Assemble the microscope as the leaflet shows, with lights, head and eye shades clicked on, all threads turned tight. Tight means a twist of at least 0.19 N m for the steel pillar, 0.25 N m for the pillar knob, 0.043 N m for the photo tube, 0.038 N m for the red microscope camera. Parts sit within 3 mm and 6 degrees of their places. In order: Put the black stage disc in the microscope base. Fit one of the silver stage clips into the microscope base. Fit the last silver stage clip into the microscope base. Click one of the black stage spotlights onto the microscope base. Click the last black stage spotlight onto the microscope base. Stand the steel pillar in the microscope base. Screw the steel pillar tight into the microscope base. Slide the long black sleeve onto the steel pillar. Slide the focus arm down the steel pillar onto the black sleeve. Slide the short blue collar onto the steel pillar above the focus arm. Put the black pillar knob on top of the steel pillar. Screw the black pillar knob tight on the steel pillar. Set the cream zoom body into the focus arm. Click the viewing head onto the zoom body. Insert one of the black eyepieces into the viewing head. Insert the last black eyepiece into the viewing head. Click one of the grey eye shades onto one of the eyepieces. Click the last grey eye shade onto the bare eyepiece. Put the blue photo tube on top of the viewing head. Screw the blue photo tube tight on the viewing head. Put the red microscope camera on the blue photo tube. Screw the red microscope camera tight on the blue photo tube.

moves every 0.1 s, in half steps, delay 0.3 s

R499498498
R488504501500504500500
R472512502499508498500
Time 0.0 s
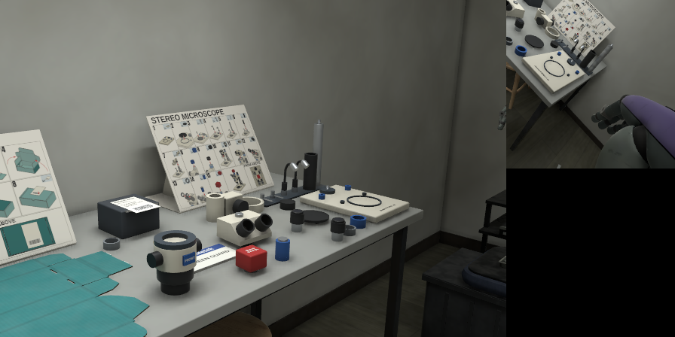C514 R690568648500600500416500554093t515490622i521603619m504605623r487605619l472601598e705520613

R462516501499512498500
R461516500499512498500
R471512500
R486506500502504499500
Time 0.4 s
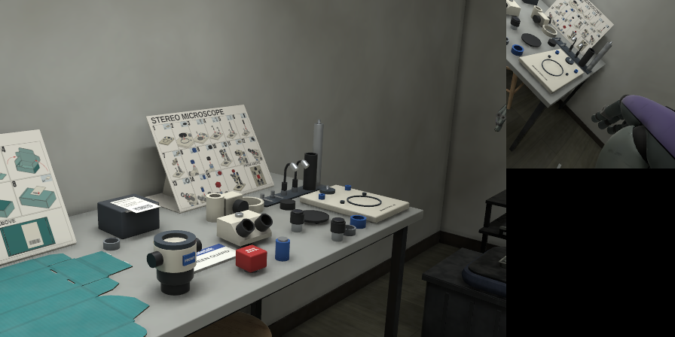C514 R686570648500600499417501556093t515490622i521603619m504605623r487605619l472601598e702521613

hold
hold
hold
hold
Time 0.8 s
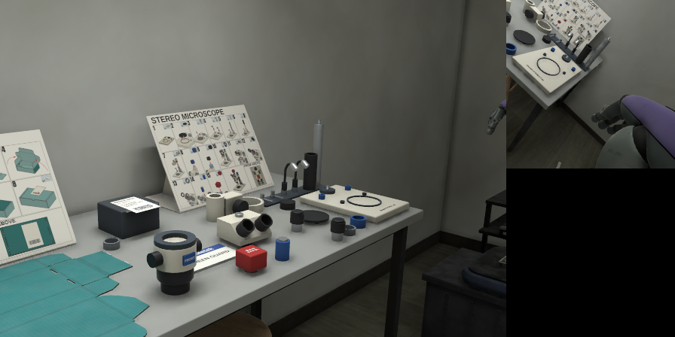C514 R682572648501600499421501561093t515490622i521603619m504605623r487605619l472602598e697523611

Ri499500500m500493501r500498501
Ri497500500m500469498r500479503l500492504
Ri495500500m501450485r500454495l502470507
Rm502447472r503437471l507443492
Rm502466472r504452462l509444472
Ri499500500r503477470l508467471
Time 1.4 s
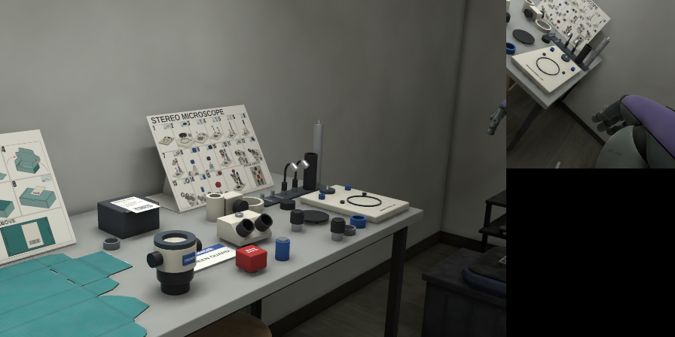C514 R682572648501600500421501561093t515490622i520603619m504593624r487599622l472600600e697523611

Rm501494492r501492482l504488479
Rm500496493
Rr500499495l502498495 B501500500
Rr500499498 B510503500
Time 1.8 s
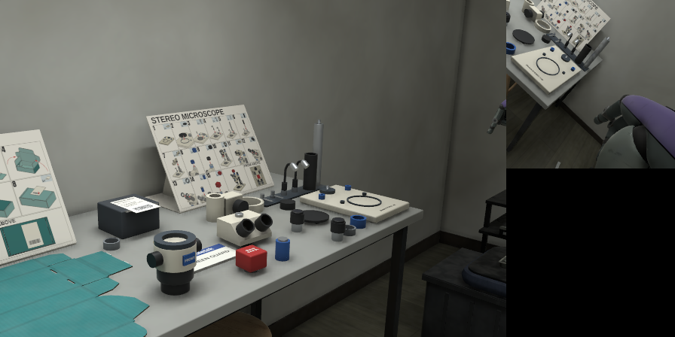C514 R682572648501600500421501561066t515490622i516603619m506540594r491534588l480536581e697523611

Rr500500498 B525508500
B539513500
B546515500
B547515500
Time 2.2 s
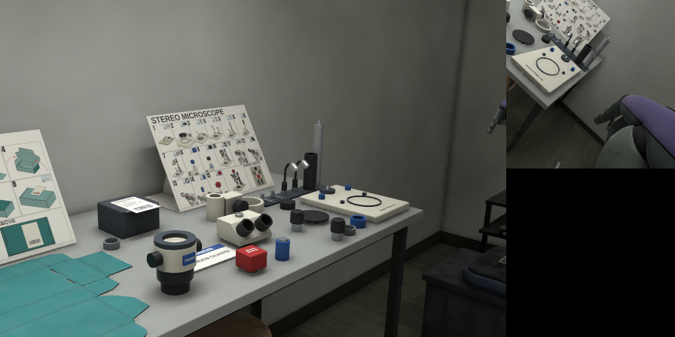C514 R682572648501600500421501561064t515490622i516603619m506536587r491532579l482532572e695523611

B539512500
B525508500
hold
R505498497
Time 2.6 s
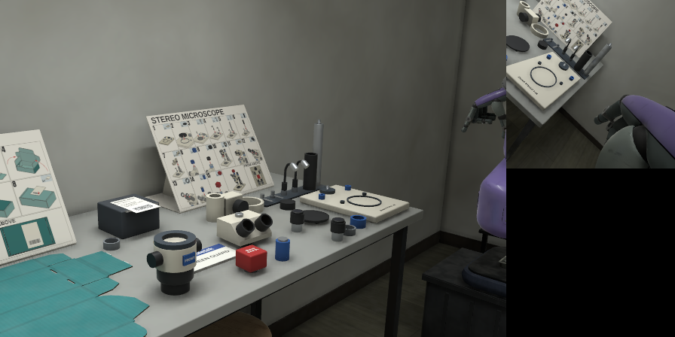C514 R662572653501600500421501561064t515490622i516603619m506536587r491532579l482532571e677523616

hold
hold
R480506499
R460516498500502500500
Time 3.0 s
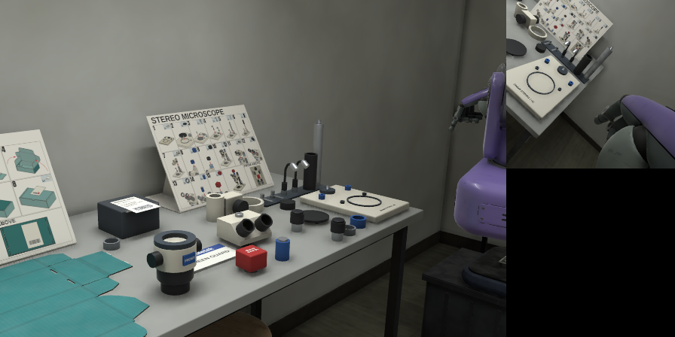C514 R656572655501600500421501561064t515490622i516603619m506536587r491532579l482532571e671523618

R432528496
R413534494500504500500
R394542490500504500500
R380550487500506500500
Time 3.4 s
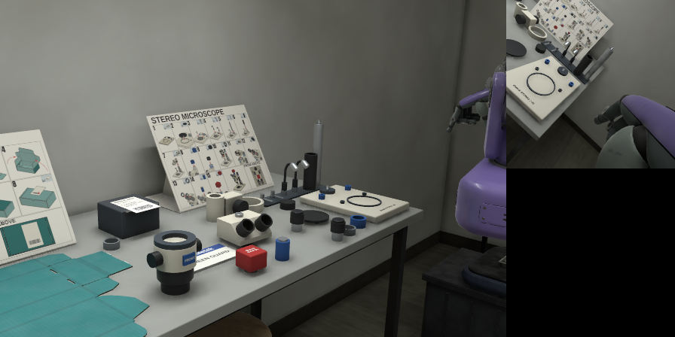C514 R653574655501600499421501561064t515490622i516603619m506536587r491532579l482532571e668524617

R373550485500506500500
R371552481500506500500
R373550477500504500500
R375550476500504500500
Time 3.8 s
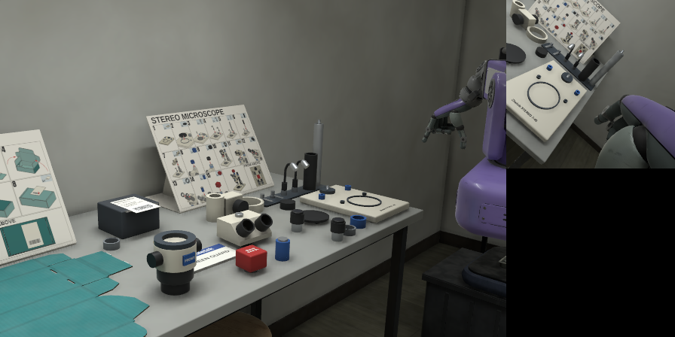C514 R633582653502600499423502563064t515490622i516603619m506536587r491532579l482532571e651531615

R373550473500506500500
R374548472
R375548469501506502500
R377548468501506502500
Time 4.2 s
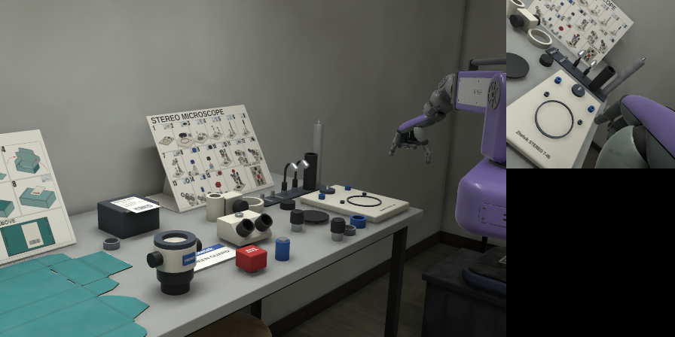C514 R608593649502600498425503566064t515490622i516603619m506536587r491532579l482532571e630539610

R375548466501506502500
R376548463500504500500
R378548462500504500500
R382546462500506500500
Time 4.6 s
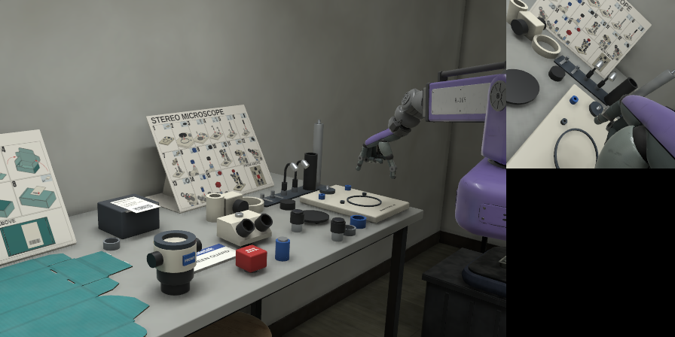C514 R583603644503600498428503569064t515490622i516603619m506536587r491532579l482532571e610547604

R393544464
R405540468499504503500
R423534472
R439530478501502502500
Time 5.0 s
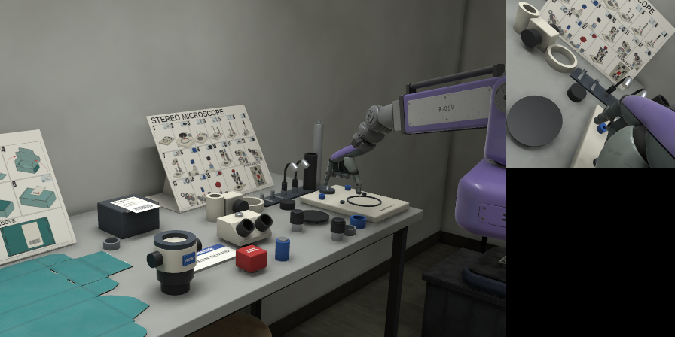C514 R559612636504600498431504572064t515490622i516603619m506536587r491532579l482532571e589555598

R467528486
R488524493
R500516500
R503506501498500501500
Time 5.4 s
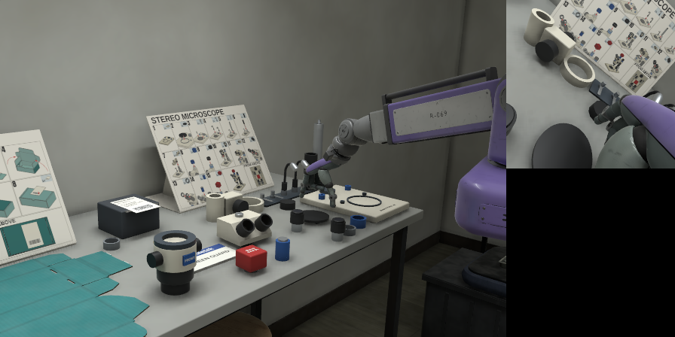C514 R542620631503600498432504573064t515490622i516603619m506536587r491532579l482532571e575561594

hold
hold
R500498500
hold
